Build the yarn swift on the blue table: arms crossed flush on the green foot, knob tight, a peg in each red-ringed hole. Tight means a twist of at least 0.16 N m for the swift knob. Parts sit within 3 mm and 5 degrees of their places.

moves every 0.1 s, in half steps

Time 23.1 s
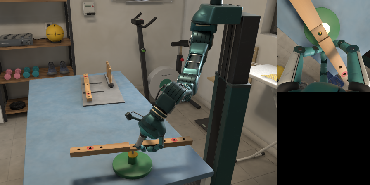C523 R510641446485597521574497567022t500488646i531518654m491505645e555599506

R498500513503500500500
R498500513
R500498511
R500500511
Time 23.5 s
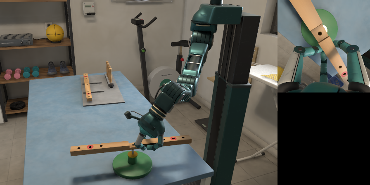C523 R510641449485596522574496567022t500488646i531518654m491505645e555602507

R498500513
R497500511
R497500511
R498500510
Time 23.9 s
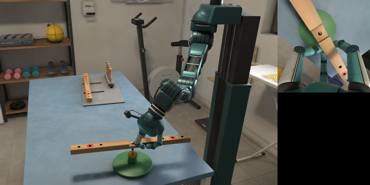C523 R509641451485596522574496567022t500488646i531518654m491505645e555604509

R500502506
R500504503
R500508500
R500508500
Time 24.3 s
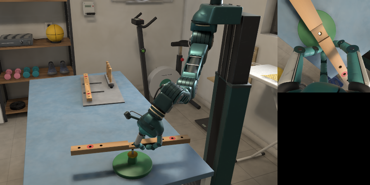C523 R509643452485596522574496567022t500488646i531518654m491505645e555605509

R500508500
R500510500500500500500
R500510500
R500510500
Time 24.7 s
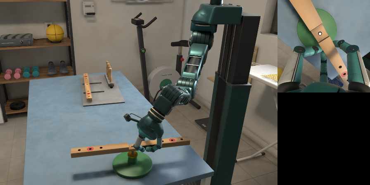C523 R509645451485596522574496567022t500488646i531518654m491505645e555606510

R501510501
R501510501
R500512500
R500514500
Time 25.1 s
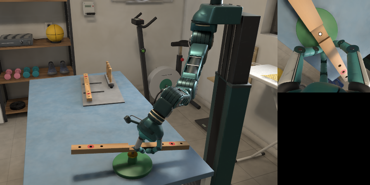C523 R509647452485596522574496567021t500490645i531518654m491505646e555607510

R500514500
R500516500
R500516500t500507497i459476476m515491490
R499500499500500500500
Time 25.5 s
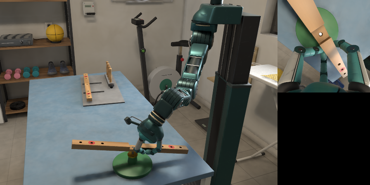C523 R509648452484596522574497567020t500491644i532518654m492505645e555607510

R500500500
hold
hold
hold
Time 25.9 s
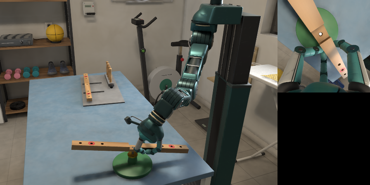C523 R509648451484596522574497567020t500491645i532518654m492505646e556607510

hold
R500502500500500497500
R499500499504502493500
R496498498509502489500
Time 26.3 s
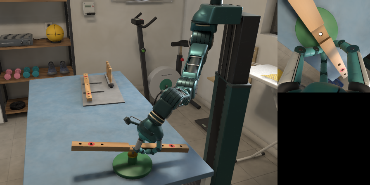C523 R509648451487596524575494566020t500491645i532518654m492505646e555606509

R496494498509502486500
R497492500505500485500
R497492500505500485500
R497492500505500485500
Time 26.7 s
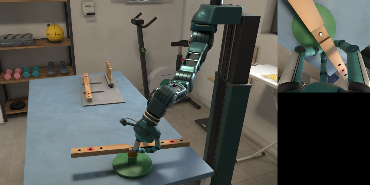C523 R509646451497596529573482565021t500491645i532518654m492505646e551596507

R497488500503502489500
R499488501
R500486500500500500500
R500484500
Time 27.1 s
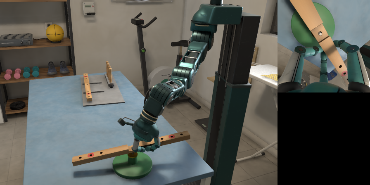C523 R509645451502595530573478565021t500490646i532518654m492505645e549591505

R499480501
R500498503m513492491
hold
hold
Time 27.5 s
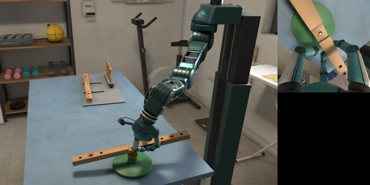C523 R509645451501596529573479565021t500490646i532518654m492505645e549592506

hold
hold
hold
R500498500500500503500i460477477
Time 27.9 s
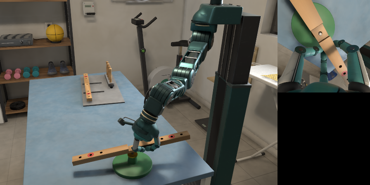C523 R509645451501596530573479565021t500490646i532518654m492505645e549592506

R500500500498500507500
R503502500498500513500
R503504500498500516500t500507496m512493492
R503506500497500514500
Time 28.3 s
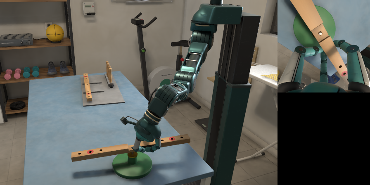C523 R509646451493596528575487565021t500490646i532518654m492505645e552597506

R503506500497500511500
R501504501498500510500
R501504501
R500504500
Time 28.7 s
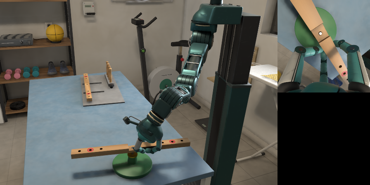C523 R509647451488596527575491565021t500490646i532518654m492505645e554602508

R500502500501500501500
hold
hold
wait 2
R499500501
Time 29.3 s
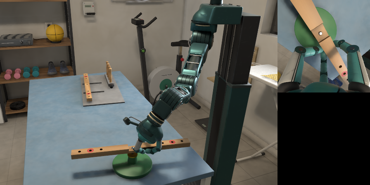C523 R509647451487595527575491565021t500490646i532518654m492505645e554601507

R499502501499500499500
R501506501
R501508501
R500510500
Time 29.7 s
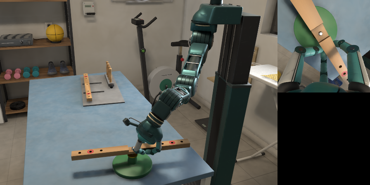C523 R509649451488596527575491565021t500490646i532518654m492505645e554602508

R500510500
R500508500
R501508501
R500504500
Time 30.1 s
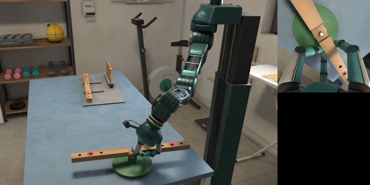C523 R509651451488596527575491565021t500490646i532518654m492505645e554603508

R500500500
hold
hold
Rt500504497i474485489m507496495
Rt500501499i495497499m501499499
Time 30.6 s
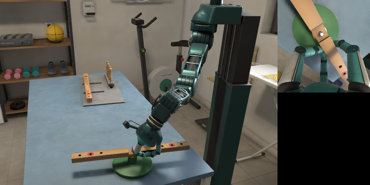C523 R509651451488596527575491565021t500490646i532518654m492505645e554602508

R500500500t500499500i501500500m499500500
Rt500498501i501500500m499501501
Rt500497501i500500499m498501501
Rt500497500i501500499m498501500
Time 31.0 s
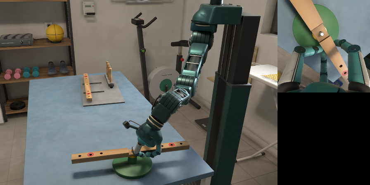C523 R509651451488596527575491565025t500489646i535520655m491505646e554602508

Rt500486503i503502499m488507503
Rt500478505i507504498m476514505
Rt500479505i506503498m476514506
Rt500486503i502501499m485508504
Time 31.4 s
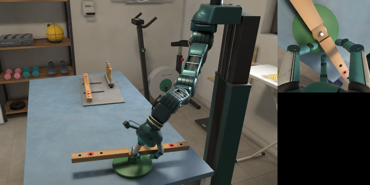C523 R509651451488596527575491565057t500469651i540523653m472516651e554602508

Rt500493502i497499500
Rt500496501i495497500
R501496501i495497500
R501486501i496498500
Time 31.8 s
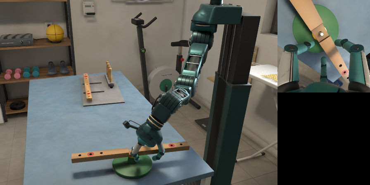C523 R509651451488596527575491565064t500461653i537521653m466520652e554603508

R501474501499502499500t500497500i499499500m498501500
R504462499496510498500
R513458496492520497500t500498500
R526468492490528495500
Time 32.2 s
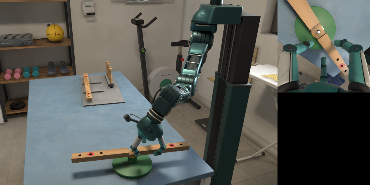C523 R511644451491597524580492560066t500459653i535520653m465520652e554601507

R540480487492532497500
R569490479490520498500
R594494472490504498500
R608498469490492498500
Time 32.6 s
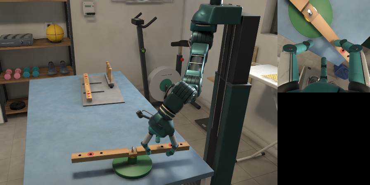C523 R525641446496598518587495549066t500459653i535520653m464521652e561602505

R608498469490482498500
R607500468490476495500
R603498469492472494500
R590496473490468495500
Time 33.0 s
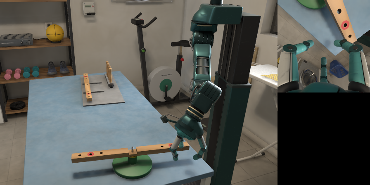C523 R548641439496599510578497562066t500459653i535520653m464521652e573607505

R576496478490464495500
R556492483492462494500
R537492490492464494500
R524492494493464493500
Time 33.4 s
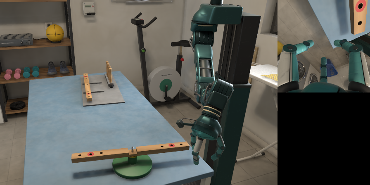C523 R561639435498600502558500581066t500459653i535520653m464521652e577611507

R516492496496468496500
R510494496499476499500
R506496497499484499500
R503498500
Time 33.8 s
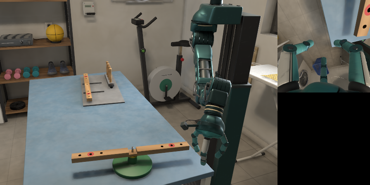C523 R563638434499600500542500591066t500459653i535520653m464521652e577612508

hold
hold
hold
B497500500
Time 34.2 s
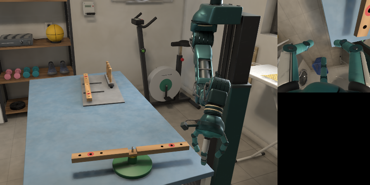C523 R563638434500600500542500591066t500459653i535520653m464521652e577612508

B489500500
B483500500
R506498500 B486500500
B494500498
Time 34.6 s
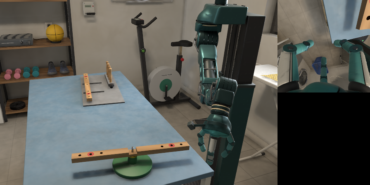C523 R570638435499600500542500591066t500459653i535520653m464521652e582612509

B500500493
B501500485
B501500477
B500500469
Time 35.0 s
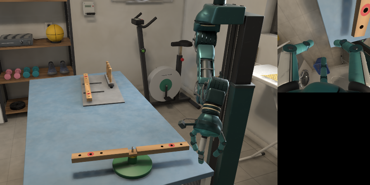C523 R561638437500600500546500589066t500459653i535520653m464521652e579612510

R504498502 B500500462
B500500455
R496500501 B500500448
B500500442
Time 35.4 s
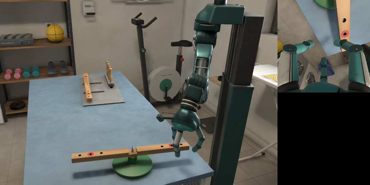C523 R541638445500600500558500581066t500459653i535520653m464521652e570612514

R499500501 B500500437
B500500431
B500500427
R499500501 B500500423
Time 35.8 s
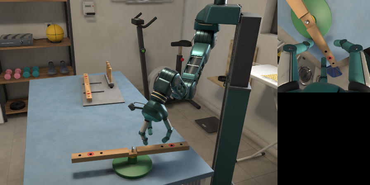C523 R514638462500600500574500568066t500459653i535520653m464521652e557612523

B500500420
B500500418
B500500417
R501498501 B500500416
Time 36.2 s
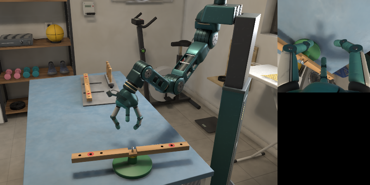C523 R488638489500600500588500548066t500459653i535520653m464521652e544612538

B500500415
B500500416
B500500417
B500500419
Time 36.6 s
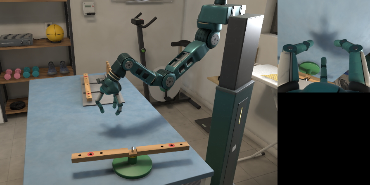C523 R468638522500600500597500524066t500459653i535520653m464521652e535612555

B500500422
B500500426
B500500430
B500500436
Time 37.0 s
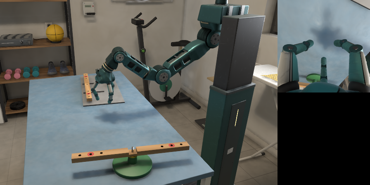C523 R459638554500600500600500503066t500459653i535520653m464521652e531612573

B500500442
R500500497 B500500447
B500500454
B500500460
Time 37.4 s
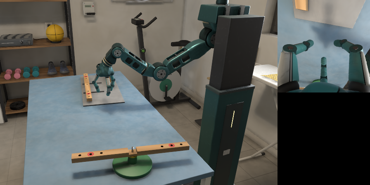C523 R456638577500600500599500487066t500459653i535520653m464521652e530612585

B500500468
B500500476
R501500499 B500500484
R502500496 B500500491
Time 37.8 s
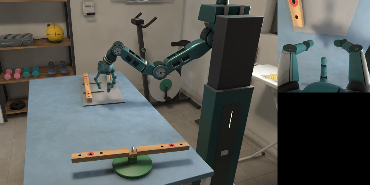C523 R456638587500600500598500481066t500459653i535520653m464521652e531612591

B502500497
B508500500
B516500501
B525500501
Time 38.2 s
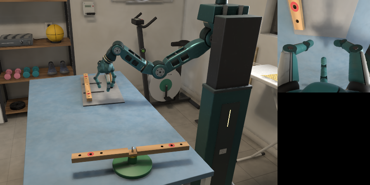C523 R455638591500600500598500481066t500459653i535520653m464521652e530612595

B533500501
B542500500
R498500504 B548500500
B555500500
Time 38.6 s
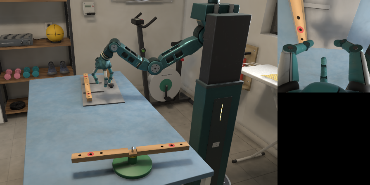C523 R448638609500600500598500481066t500459653i535520653m464521652e524612611

B560500500
B564500500
B567500501
B569500501
